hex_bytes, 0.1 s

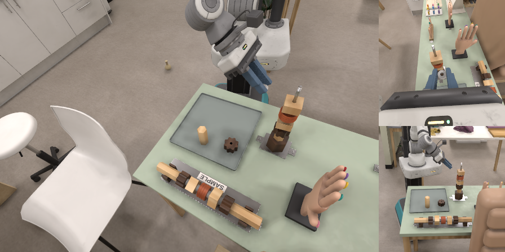R 132 377 367, 59 71 -38, -54 -1 -84, 21. Camera 656, -12 82 57, 99 14 0

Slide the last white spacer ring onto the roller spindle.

8F37DB84784D7FE7BFFF1
